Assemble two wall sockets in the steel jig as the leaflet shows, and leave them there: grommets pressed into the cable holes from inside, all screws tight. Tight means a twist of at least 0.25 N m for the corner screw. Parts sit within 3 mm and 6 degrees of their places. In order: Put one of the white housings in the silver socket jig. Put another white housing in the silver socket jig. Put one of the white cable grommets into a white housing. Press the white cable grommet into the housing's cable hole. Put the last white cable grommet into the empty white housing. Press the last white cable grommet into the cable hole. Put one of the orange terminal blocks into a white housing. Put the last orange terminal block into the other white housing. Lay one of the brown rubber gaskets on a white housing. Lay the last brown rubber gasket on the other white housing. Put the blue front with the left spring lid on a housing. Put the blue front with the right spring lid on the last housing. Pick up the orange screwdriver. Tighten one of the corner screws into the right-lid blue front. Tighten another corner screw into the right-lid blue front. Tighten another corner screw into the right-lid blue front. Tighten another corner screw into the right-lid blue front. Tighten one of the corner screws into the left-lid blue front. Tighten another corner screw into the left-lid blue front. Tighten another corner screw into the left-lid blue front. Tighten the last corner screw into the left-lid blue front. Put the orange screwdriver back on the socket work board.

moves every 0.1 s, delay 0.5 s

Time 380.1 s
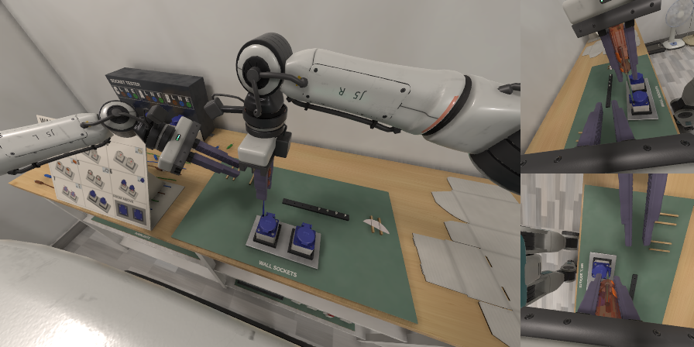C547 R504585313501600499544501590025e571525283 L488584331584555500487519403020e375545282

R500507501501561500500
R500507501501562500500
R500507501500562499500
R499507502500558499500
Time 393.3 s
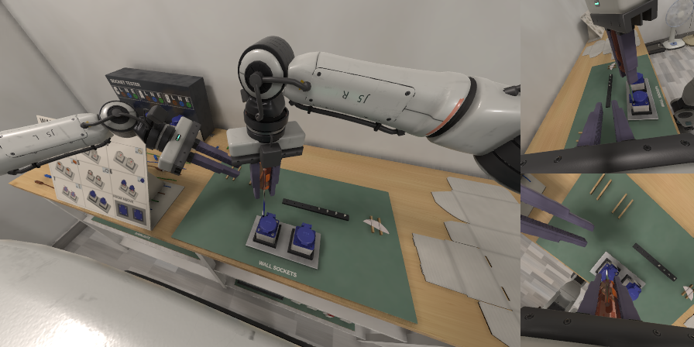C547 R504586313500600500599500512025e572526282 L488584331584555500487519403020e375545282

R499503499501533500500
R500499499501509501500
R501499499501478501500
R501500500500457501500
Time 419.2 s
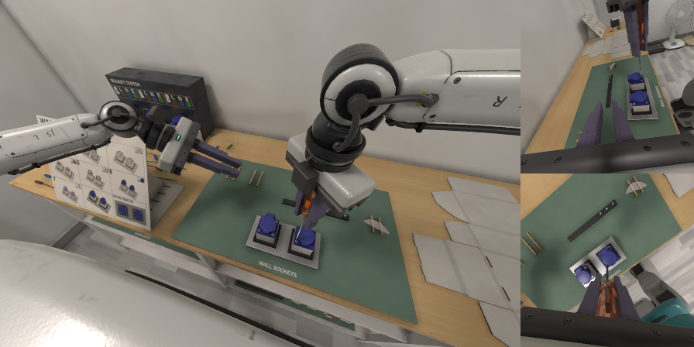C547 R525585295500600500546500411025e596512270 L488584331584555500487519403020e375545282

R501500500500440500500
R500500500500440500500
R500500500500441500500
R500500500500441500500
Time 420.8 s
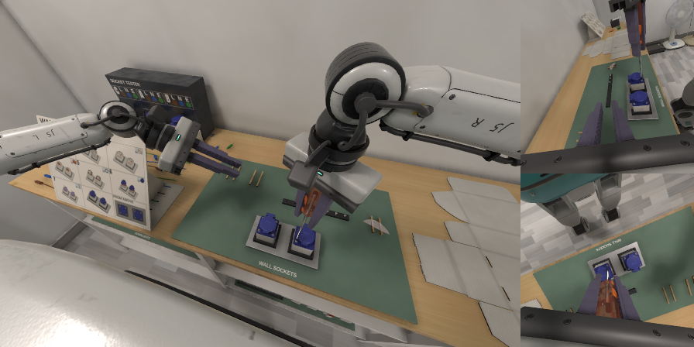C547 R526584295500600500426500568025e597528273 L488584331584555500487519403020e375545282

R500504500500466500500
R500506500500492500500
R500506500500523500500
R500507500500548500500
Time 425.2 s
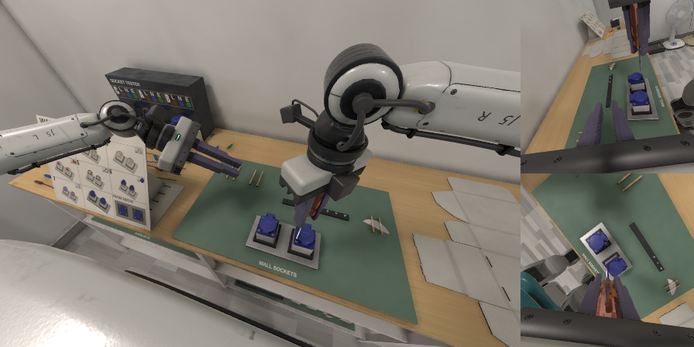C547 R526585295500600500583500556025e597523272 L488584331584555500487519403020e375545282

R500500500500441500500
R500500500500440500500
R499500501500440500500
R499500500500441500500e498501501
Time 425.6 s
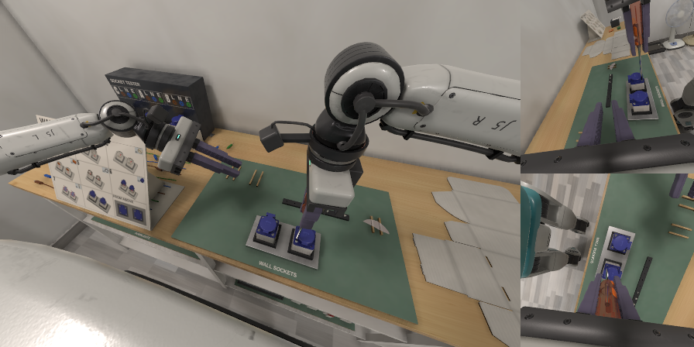C547 R526585295500600500507500600025e597527273 L488584331584555500487519403020e375545282

R500500500500441500500e500492499
R500500500500441500500e502490498
R500500500500441500500
R499500500500444500500
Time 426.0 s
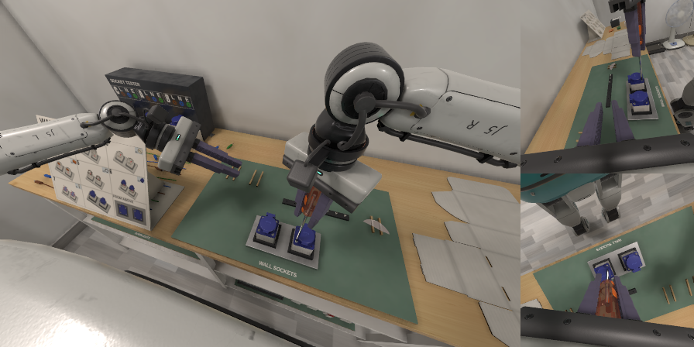C547 R526584296500600500426500568025e597530273 L488584331584555500487519403020e375545282

R499504500500465500500
R500506500500492500500
R500507500501523500500
R500507500501547500500
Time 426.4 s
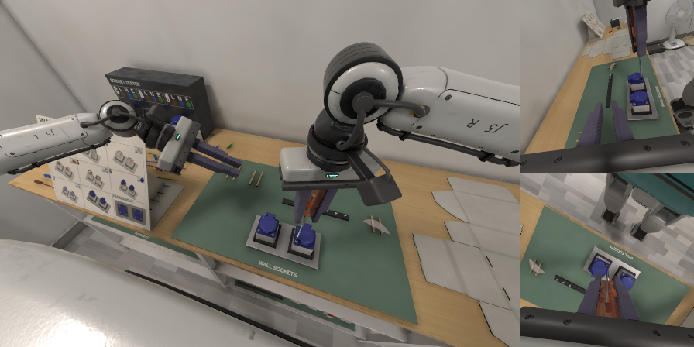C547 R526585296500600500401500485025e597528273 L488584331584555500487519403020e375545282

R500507501501559500500
R500507500501561499500
R500507500501562499500e501494499
R500507500501562500500e500494499
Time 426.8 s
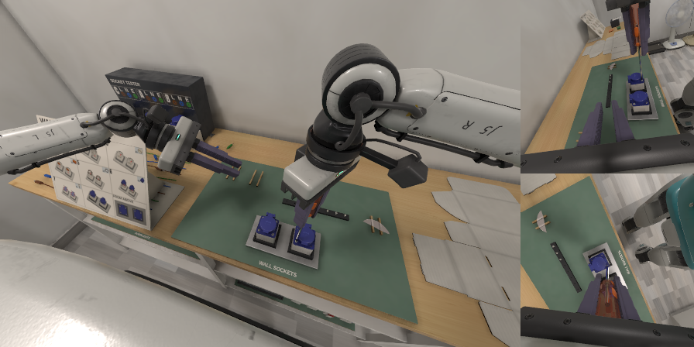C547 R526585296500600500421500438025e596530274 L488584331584555500487519403020e375545282

R501507500501562500500e503496498
R501507500501562500500e503496498
R501507500501562500500
R501507499501561500500
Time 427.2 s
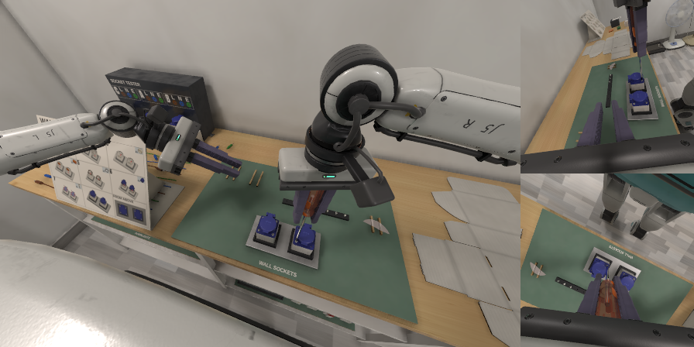C547 R525585296501600500401501511025e596528274 L488584331584555500487519403020e375545282

R501507499501561500500
R500507499501562500500
R500507500501562500500
R500507500501561501500
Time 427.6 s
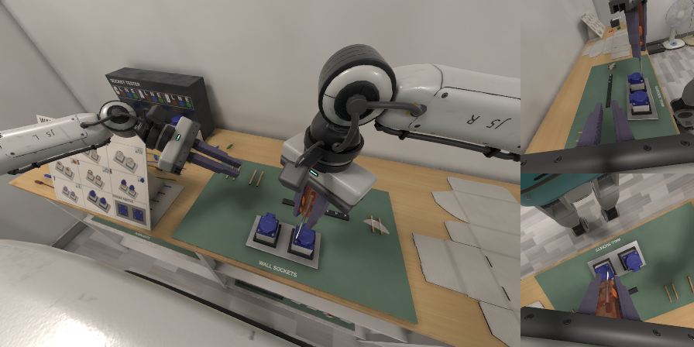C547 R525585296501600500447500585025e596525273 L488584331584555500487519403020e375545282

R500507500501562501500e502493497
R500507500501562501500e501491497
R500507500501562500500
R500507500501561500500
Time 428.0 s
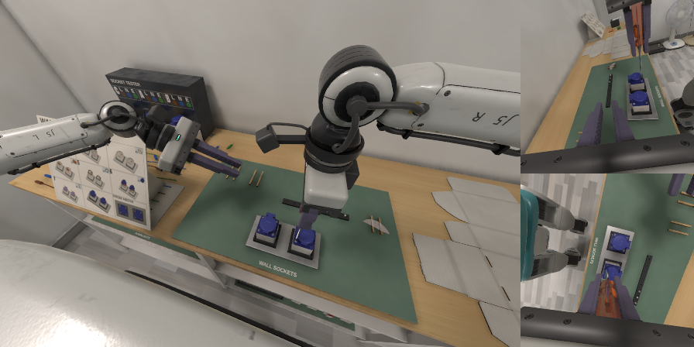C547 R525585295502600500533499594025e596522273 L488584331584555500487519403020e375545282

R500507500501561501500
R500507500501562501500
R500507500501562500500
R500507500501558500500
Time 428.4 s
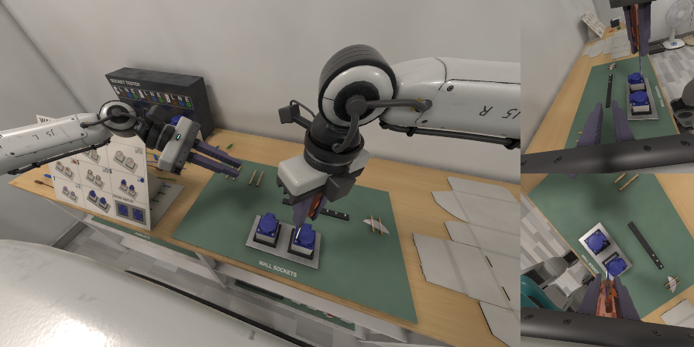C547 R525585295501600500595499533025e596518272 L488584331584555500487519403020e375545282

R500507500501537500500
hold
hold
R501507500500502500500
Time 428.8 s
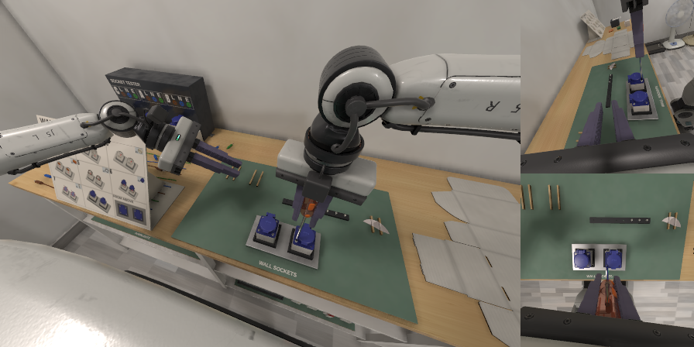C547 R525585295501600500584499446025e596514271 L488584331584555500487519403020e375545282

hold
R501503501500502501500
R502500501499497502500
R502499501499476501500
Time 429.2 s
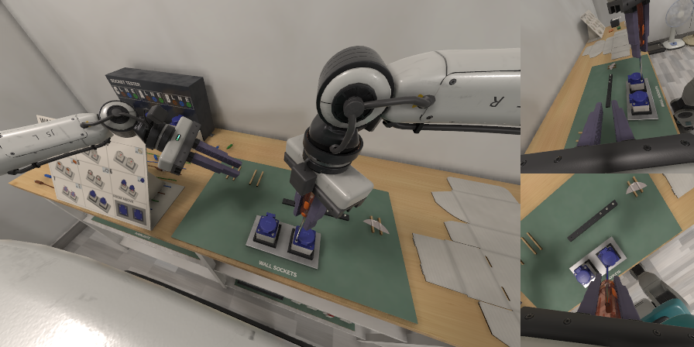C547 R525585295502600501545500411025e595511270 L488584331584555500487519403020e375545282

R500499500500454500500
R500500500501443500500e502508502
R500500500500441501500
R501500500500441501500
R501500500500441500500
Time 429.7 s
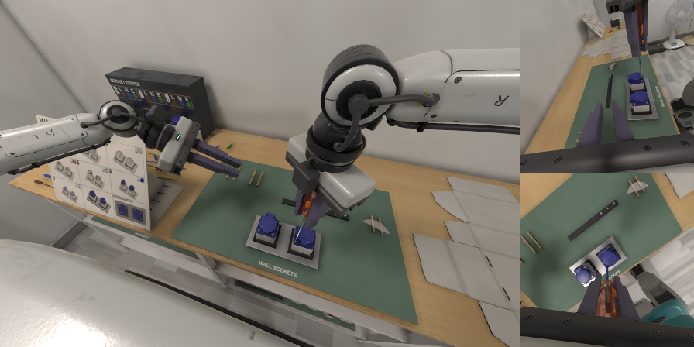C547 R526585295500600500551500414025e596512270 L488584331584555500487519403020e375545282

R500500500500440500500
R500500500500440500500
R501501500500441500500
R500500501500441501500e500506501
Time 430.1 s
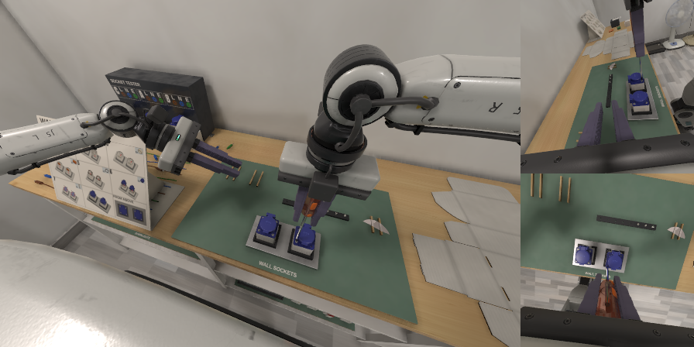C547 R526585295500600500598500481025e597516271 L488584331584555500487519403020e375545282

R500500500500440501500
R500499501501440500500
R500500501501441500500
R500500500500441500500
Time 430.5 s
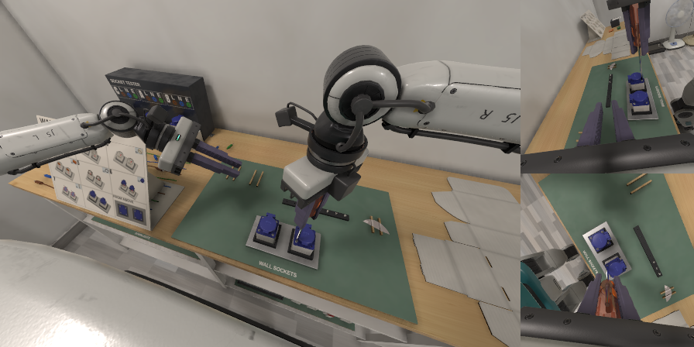C547 R526585295500600500576500565025e597521272 L488584331584555500487519403020e375545282

R500500500500441500500
R500500500500440500500
R499500500500440500500
R499500500500441499500
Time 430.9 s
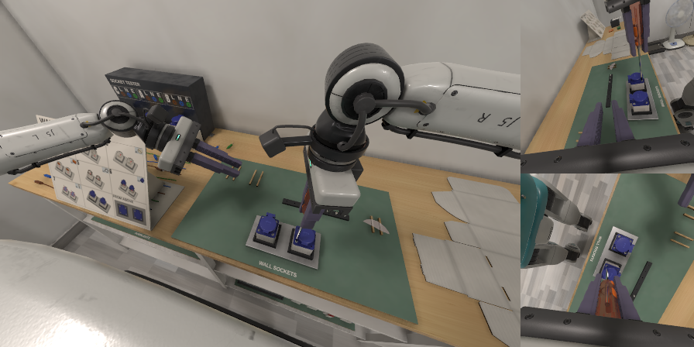C547 R526585296500600500496500600025e597524272 L488584331584555500487519403020e375545282

R499500500500441499500e497502502
R500500501500440500500
R500500500500440500500
R500501500500445500500
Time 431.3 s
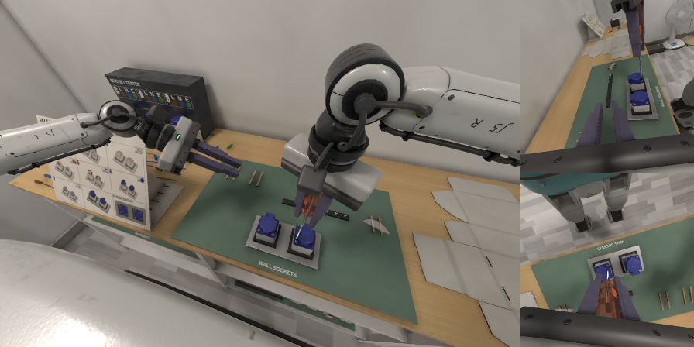C547 R526585296500600500419500559025e597528273 L488584331584555500487519403020e375545282

R499504500500466500500
R500506500500492500500
R500506500501523500500
R500507501501548500500
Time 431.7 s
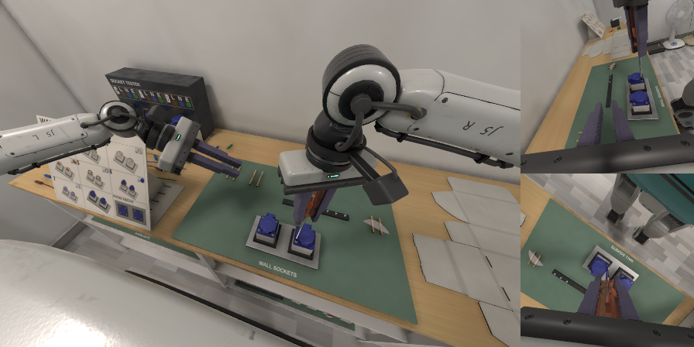C547 R526585296500600500404500473025e596530274 L488584331584555500487519403020e375545282

R500507501501559500500
R500507500501561500500
R500507500501561500500e500494499
R500507500501562500500
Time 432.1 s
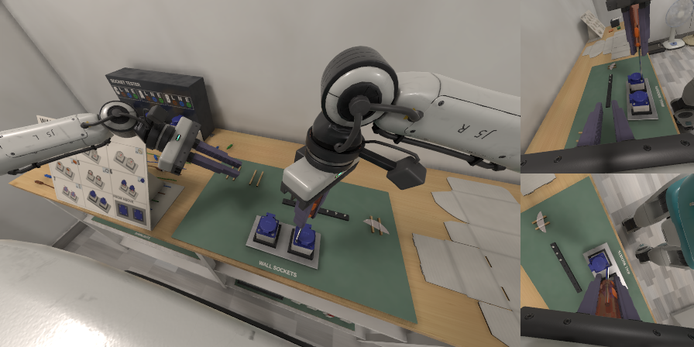C547 R526585296501600500419500442025e596532274 L488584331584555500487519403020e375545282

R500507500501562500500
R501507500501562500500
R501507500501562500500
R501507500501562500500
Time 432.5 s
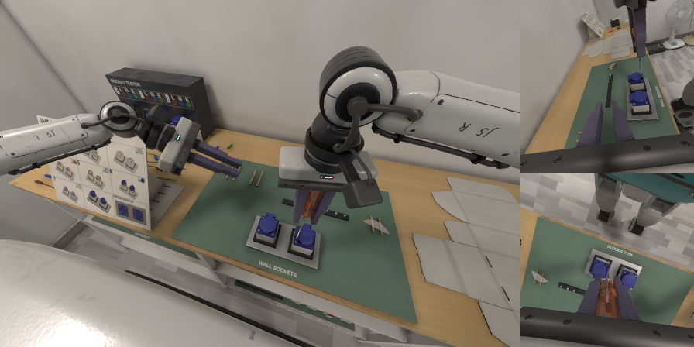C547 R525585296501600500402501522025e596530274 L488584331584555500487519403020e375545282

R500507500501561500500
R500507499501561500500
R500507499501562500500
R500507500501562501500
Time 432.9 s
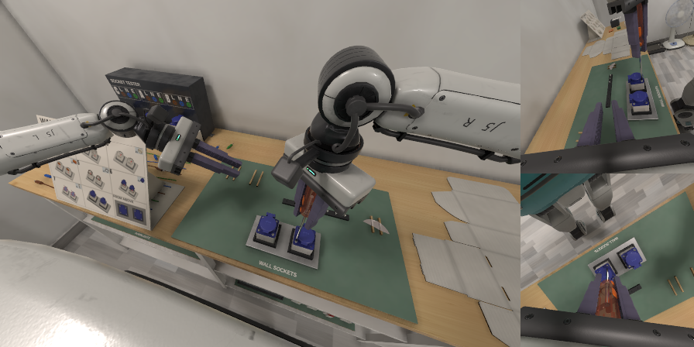C547 R525585296501600500457501590025e596527274 L488584331584555500487519403020e375545282

R500507500501562501500
R500507500501562500500e501492498
R500507500501561500500e500491498
R500507500501561501500
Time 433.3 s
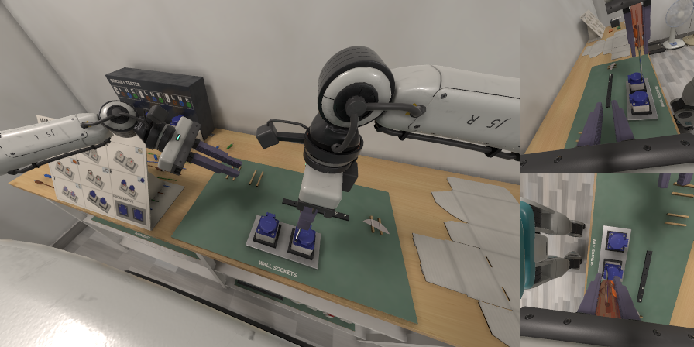C547 R525585295502600500543499590025e596524273 L488584331584555500487519403020e375545282

R500507500501562501500
R500507500501562500500
R499507501501562500500
R500507501501558500500
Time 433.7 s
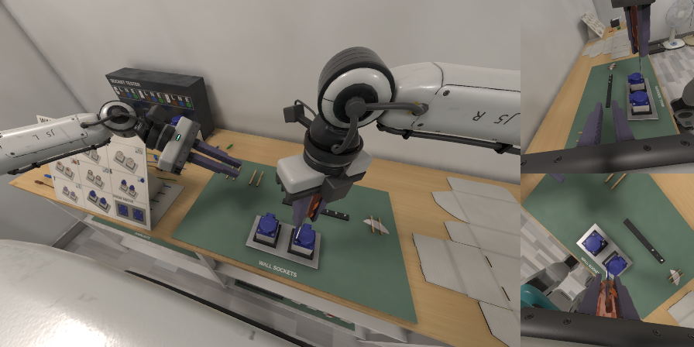C547 R525585295501600500598499522025e596521273 L488584331584555500487519403020e375545282

R500507500501536500500
R500507500501514500500
hold
hold
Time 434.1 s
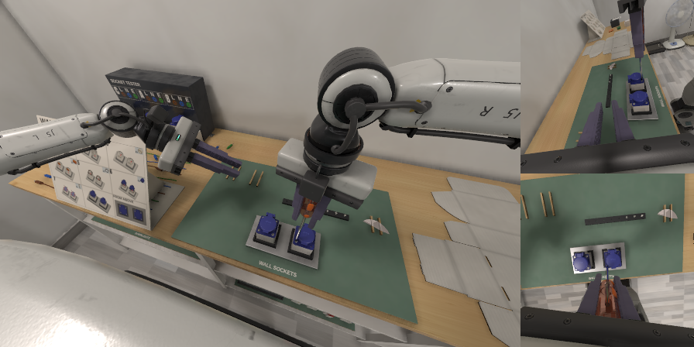C547 R525585295501600500578499437025e596517272 L488584331584555500487519403020e375545282

R502503501500502501500
R502500501500497502500
R502499501500476501500
R500499500500454500500
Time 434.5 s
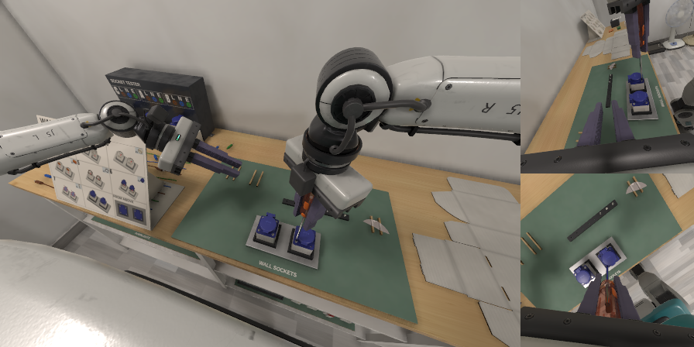C547 R525585295502600501545500411025e595515271 L488584331584555500487519403020e375545282

R500500500500443500500
R500500500500441500500
R501500500500441500500
R500500500500441500500
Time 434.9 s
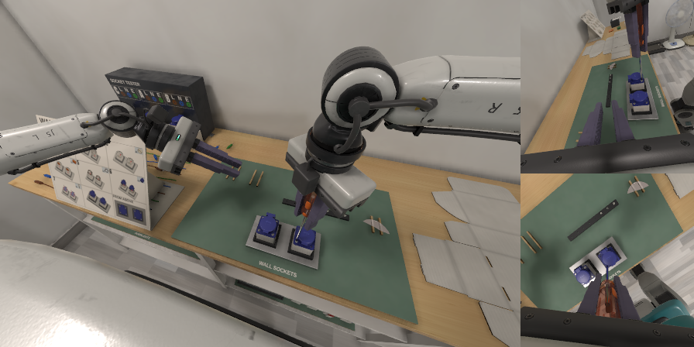C547 R525585295500600500551500414025e596515270 L488584331584555500487519403020e375545282

R500500500500440500500e501506501
R500500500500440500500
R500500501500441501500
R501500500500441500500
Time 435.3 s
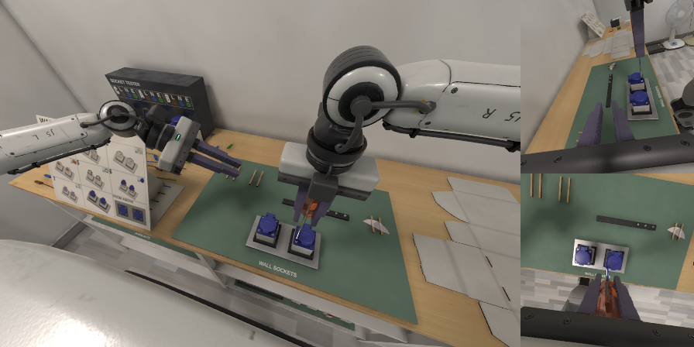C547 R526585295500600500598500481025e597519271 L488584331584555500487519403020e375545282

R501500500500440500500
R500500500500440500500
R500500501500441500500
R500500501500441500500
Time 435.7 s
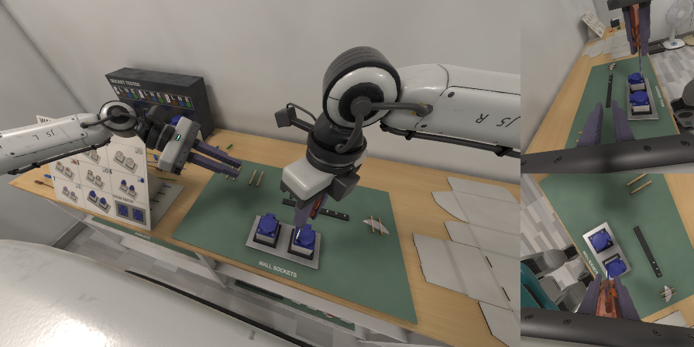C547 R526585295500600500576500565025e597523272 L488584331584555500487519403020e375545282

R500500500500440500500
R499500501500440500500
R499500500500441500500
R499500500500441500500e498501501
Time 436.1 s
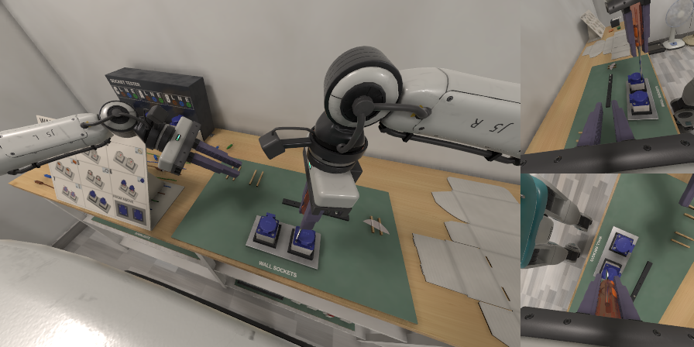C547 R526585295500600500496500600025e597527273 L488584331584555500487519403020e375545282

R500500500500440500500
R500499500500440500500e500500500
R500500500500441500500e500491499
R500501500500445500500
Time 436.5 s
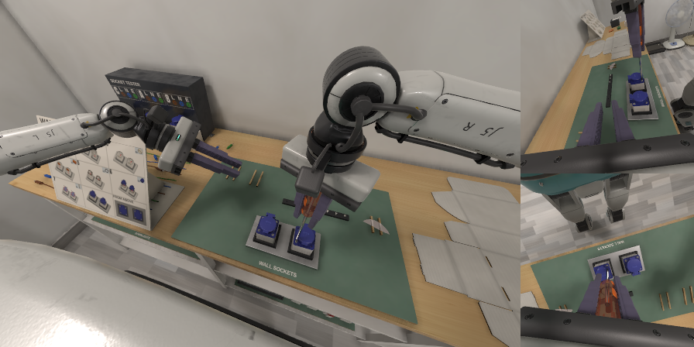C547 R526585296500600500419500559025e597530273 L488584331584555500487519403020e375545282

R500503500500466500500
R500506500501492500500
R500507500501523500500
R500507501500547500500
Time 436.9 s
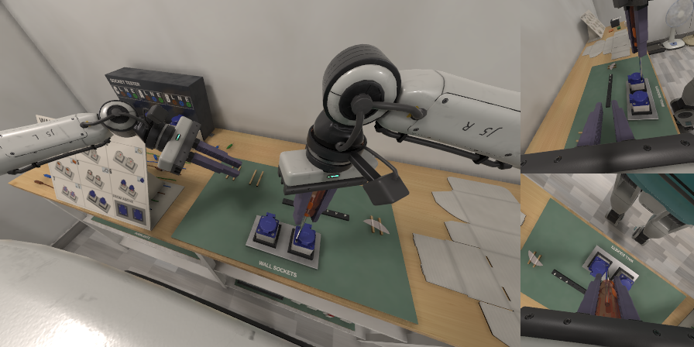C547 R526585296500600500404500473025e596530274 L488584331584555500487519403020e375545282

R500507501500558500500
R499507500501561499500
R499507500501562499500e501494499
R500507500501562500500e502493498
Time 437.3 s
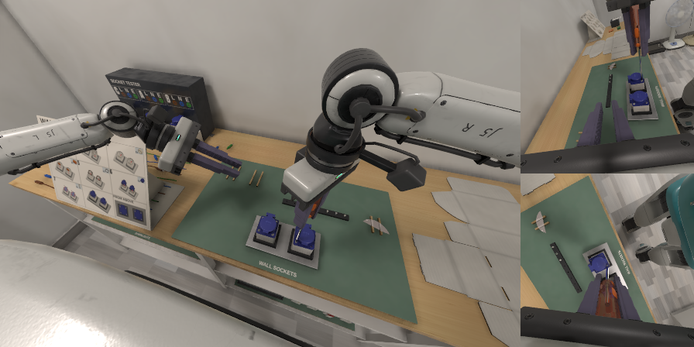C547 R526586296500600500419500442025e597530274 L488584331584555500487519403020e375545282

R501507500501562500500
R500507500501562500500
R500507500501561500500
R500507500501561501500
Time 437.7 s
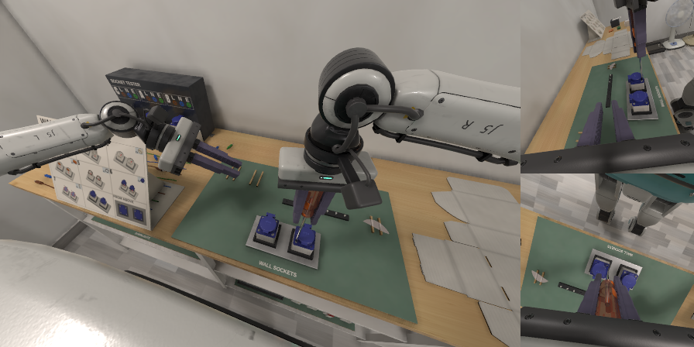C547 R525585296502600500402501522025e596528274 L488584331584555500487519403020e375545282

R501507499502562501500
R500507499501562501500
R500507500501562501500
R499507500501562501500e500492498
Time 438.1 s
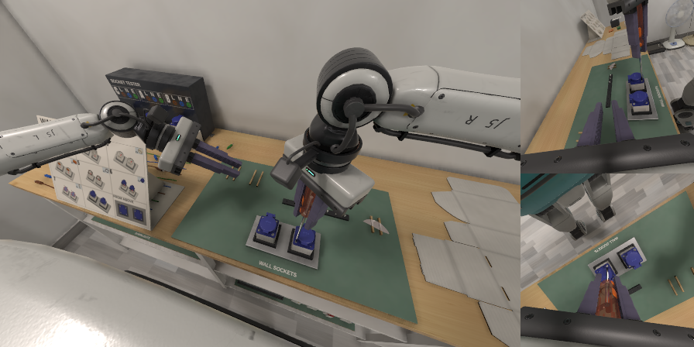C547 R525585296502600500457501590025e596524273 L488584331584555500487519403020e375545282

R499507500501561501500e501491497
R499507500501561501500
R499507500501562501500
R499507500501562501500
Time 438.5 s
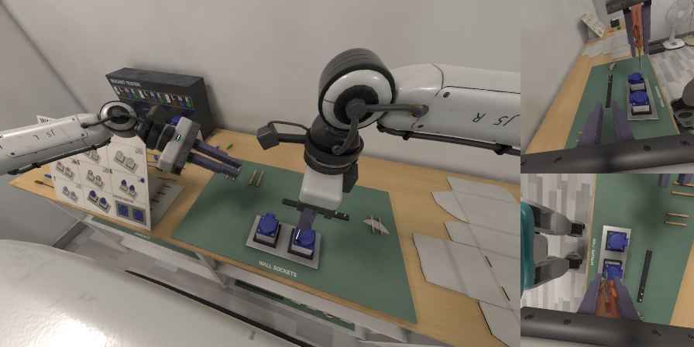C547 R525586295502600500544499590025e596521273 L488584331584555500487519403020e375545282

R499507500501561500500
R500507500501561501500
R500507501502562501500
R500507501501558500500
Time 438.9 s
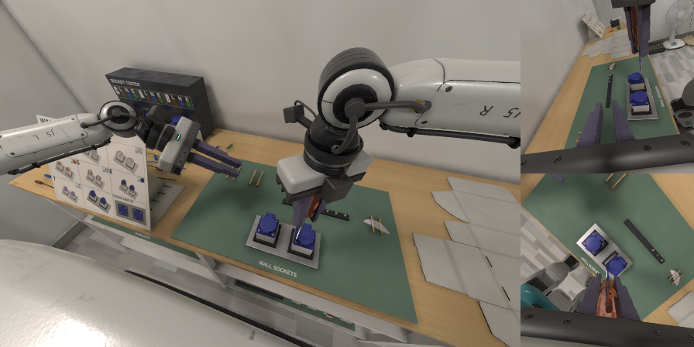C547 R525585295501600500598499522025e596517272 L488584331584555500487519403020e375545282

R500507501501537500500
R500507500
hold
hold
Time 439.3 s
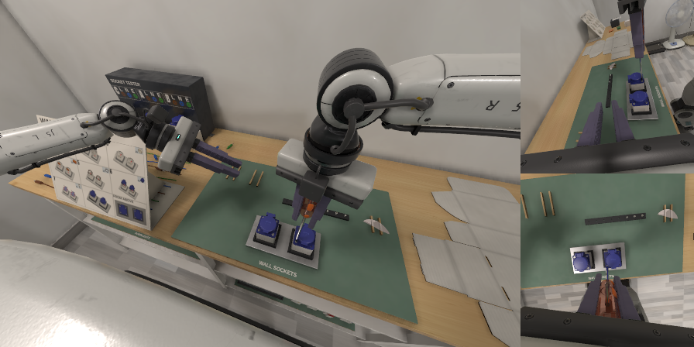C547 R525585295501600500578499437025e595513271 L488584331584555500487519403020e375545282

R501503501500502501500
R502500501500498502500
R501499501500476501500
R500499500500453500500e501506502
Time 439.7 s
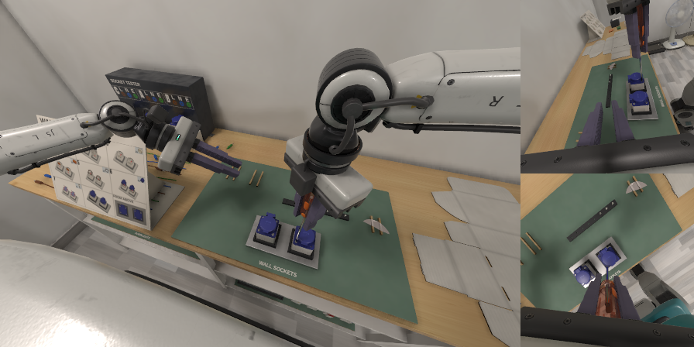C547 R525585295502600501545500411025e595510270 L488584331584555500487519403020e375545282

R500500500500443500500
R501500500500441500500
R501500500500441500500
R500500500500441500500
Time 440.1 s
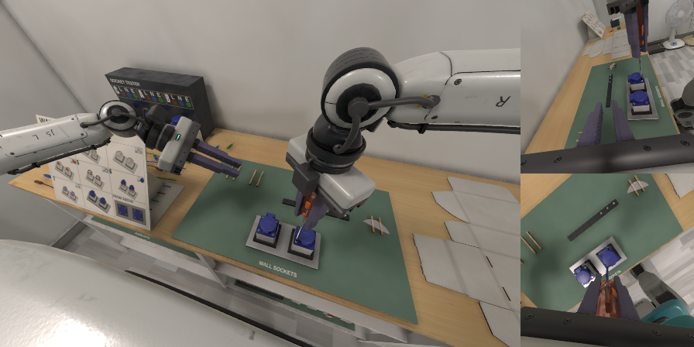C547 R525585295500600500550500414025e596511269 L488584331584555500487519403020e375545282

R500500500500441500500
R500500500500440500500
R501500500500440500500
R500500500500441501500e500506501
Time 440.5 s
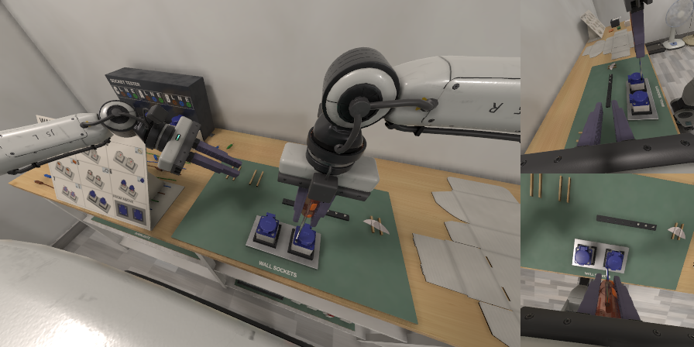C547 R526585295500600500598500481025e596515270 L488584331584555500487519403020e375545282

R500500500500441500500
R500500501500440500500
R500500501500440500500
R500500501500441500500
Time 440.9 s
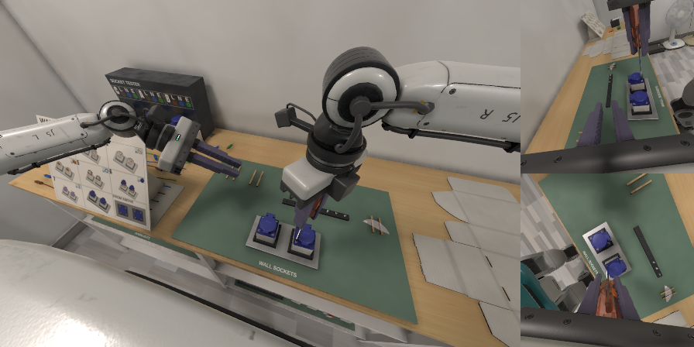C547 R526585295500600500576500565025e597520271 L488584331584555500487519403020e375545282

R500500500500441500500
R499500500500440500500
R499500500500440500500
R500500500500441500500e499504501
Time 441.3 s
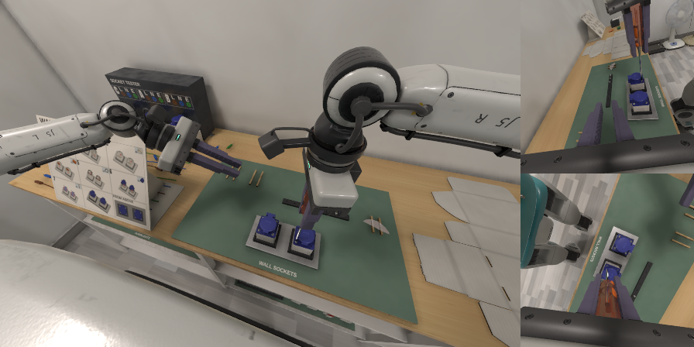C547 R526585295500600500496500600025e597523272 L488584331584555500487519403020e375545282

R500500500500441500500
R500500500500441500500
R499500500500440500500
R499500500500444500500
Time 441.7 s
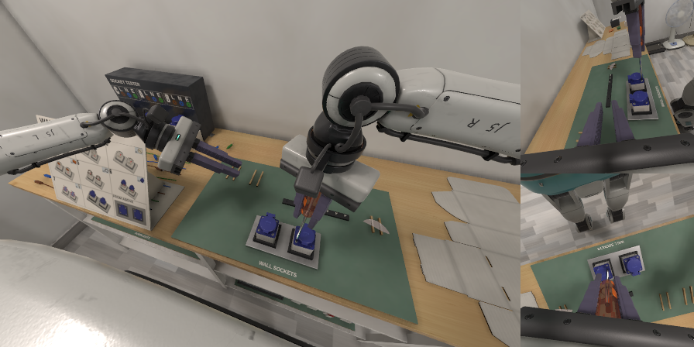C547 R526585295500600500419500559025e597527273 L488584331584555500487519403020e375545282

R499503500500466500500
R500507500500492500500
R500506500501522500500
R500507501501546500500
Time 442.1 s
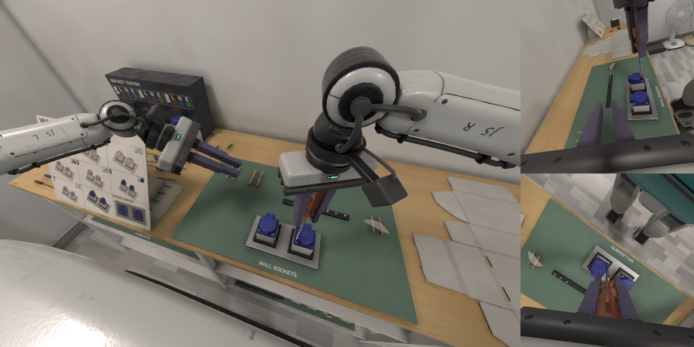C547 R526585295500600500403500474025e596529273 L488584331584555500487519403020e375545282

R500507501501558500500e501496499
R500507500501560500500e501496499
R500507500501560500500e501496499
R500507500501560500500
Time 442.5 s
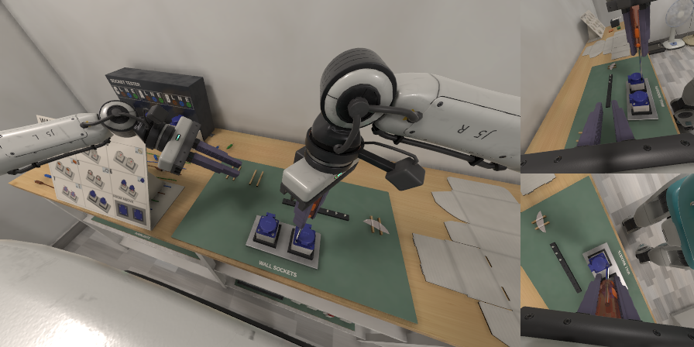C547 R525586296501600500419501441025e596531274 L488584331584555500487519403020e375545282

R500507500501560500500
R501507500501560500500
R501507500501560501500
R501507500501560501500
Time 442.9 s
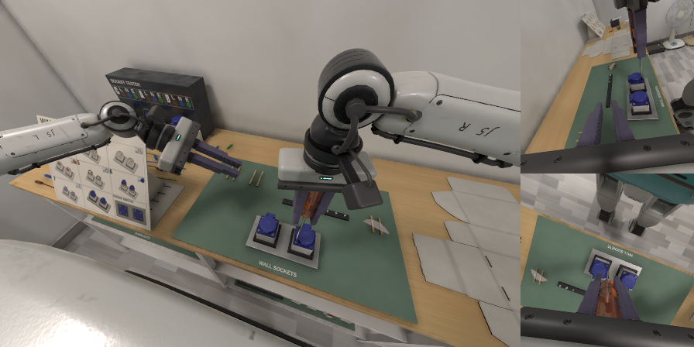C547 R525586296501600500402501520025e596529274 L488584331584555500487519403020e375545282

R500507500501560500500
R500507500501560500500
R500507499501560500500e501493498
R500507499501560501500e502492497
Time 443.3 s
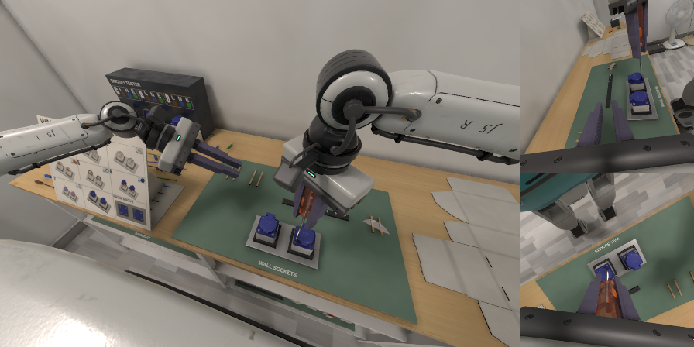C547 R525586295502600500452501588025e596527274 L488584331584555500487519403020e375545282

R500507500501560501500
R500507500501560501500
R500507500501561501500
R500507500501560501500
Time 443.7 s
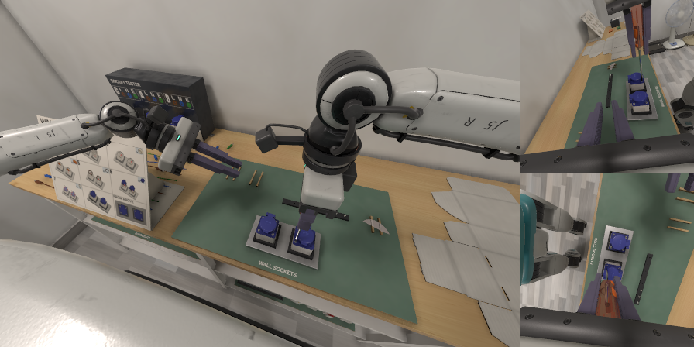C547 R525586295502600500537499593025e596524273 L488584331584555500487519403020e375545282

R500507500501560501500
R500507500501560500500
R500507500501560500500
R500507500501556501500
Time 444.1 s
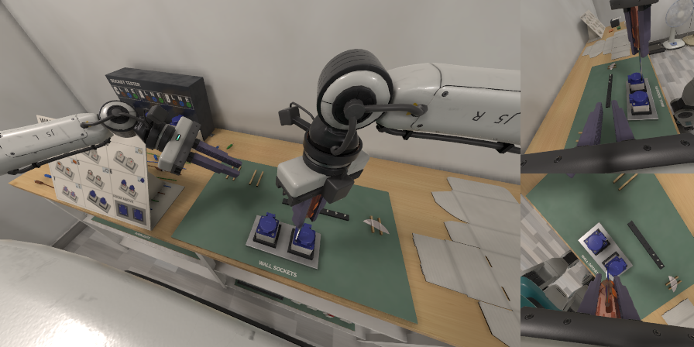C547 R525586295502600500595498531025e596520272 L488584331584555500487519403020e375545282

R501503501500536501500
R502500501499511502500
R501499501500479501500
R501500500500457500500
